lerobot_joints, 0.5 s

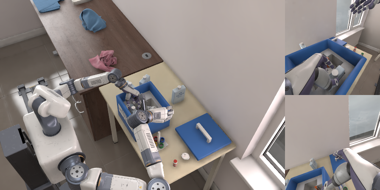R joints 87 42 -70 122 -136 81 -54, 575 -63 362, 40 63 -66, 85 -53 0, 96, tips 15 -12 123, 21 106 124, 4 106 125, -13 107 122, -28 104 102. L joints 37 44 -29 106 80 -70 22, 526 139 173, -26 -51 -82, -90 44 0, 20, tips 15 -22 124, 15 -71 126, 7 -43 73, -10 -42 64, -21 -39 58. Torso joints 636. Base. Camera 62 -807 1557, 31 56 -77, 87 -49 -1
{"right_j1.pos": 86.9, "right_j2.pos": 42.1, "right_j3.pos": -70.4, "right_j4.pos": 122.2, "right_j5.pos": -135.5, "right_j6.pos": 80.8, "right_j7.pos": -53.6, "right_grip.pos": 100, "right_thumb_x.pos": 14.9, "right_thumb_y.pos": -12.0, "right_thumb_z.pos": 123.1, "right_index_x.pos": 21.1, "right_index_y.pos": 105.6, "right_index_z.pos": 124.2, "right_middle_x.pos": 3.9, "right_middle_y.pos": 106.3, "right_middle_z.pos": 125.3, "right_ring_x.pos": -12.6, "right_ring_y.pos": 106.7, "right_ring_z.pos": 121.6, "right_little_x.pos": -28.1, "right_little_y.pos": 104.4, "right_little_z.pos": 102.2, "left_j1.pos": 37.1, "left_j2.pos": 43.9, "left_j3.pos": -29.4, "left_j4.pos": 106.0, "left_j5.pos": 80.3, "left_j6.pos": -70.0, "left_j7.pos": 21.9, "left_grip.pos": 21, "left_thumb_x.pos": 15.2, "left_thumb_y.pos": -22.4, "left_thumb_z.pos": 124.2, "left_index_x.pos": 15.3, "left_index_y.pos": -71.1, "left_index_z.pos": 125.5, "left_middle_x.pos": 6.7, "left_middle_y.pos": -43.3, "left_middle_z.pos": 73.0, "left_ring_x.pos": -10.0, "left_ring_y.pos": -41.6, "left_ring_z.pos": 63.5, "left_little_x.pos": -21.2, "left_little_y.pos": -38.9, "left_little_z.pos": 58.4, "t1.pos": 636.0, "forward.pos": 0.0, "left.pos": 0.0, "turn_left.pos": 0.0}

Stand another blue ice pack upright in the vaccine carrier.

{"right_j1.pos": 86.9, "right_j2.pos": 42.0, "right_j3.pos": -70.4, "right_j4.pos": 122.1, "right_j5.pos": -135.5, "right_j6.pos": 80.8, "right_j7.pos": -53.7, "right_grip.pos": 100, "right_thumb_x.pos": 14.9, "right_thumb_y.pos": -12.0, "right_thumb_z.pos": 123.1, "right_index_x.pos": 21.1, "right_index_y.pos": 105.6, "right_index_z.pos": 124.3, "right_middle_x.pos": 3.9, "right_middle_y.pos": 106.3, "right_middle_z.pos": 125.3, "right_ring_x.pos": -12.6, "right_ring_y.pos": 106.7, "right_ring_z.pos": 121.6, "right_little_x.pos": -28.1, "right_little_y.pos": 104.3, "right_little_z.pos": 102.2, "left_j1.pos": 47.3, "left_j2.pos": 44.6, "left_j3.pos": -30.5, "left_j4.pos": 103.2, "left_j5.pos": 78.8, "left_j6.pos": -77.2, "left_j7.pos": 21.7, "left_grip.pos": 27, "left_thumb_x.pos": 15.2, "left_thumb_y.pos": -18.4, "left_thumb_z.pos": 124.2, "left_index_x.pos": 15.3, "left_index_y.pos": -75.1, "left_index_z.pos": 125.6, "left_middle_x.pos": 5.7, "left_middle_y.pos": -43.3, "left_middle_z.pos": 74.6, "left_ring_x.pos": -10.0, "left_ring_y.pos": -40.4, "left_ring_z.pos": 65.2, "left_little_x.pos": -20.8, "left_little_y.pos": -39.5, "left_little_z.pos": 59.7, "t1.pos": 636.0, "forward.pos": 0.0, "left.pos": -0.2, "turn_left.pos": 0.0}
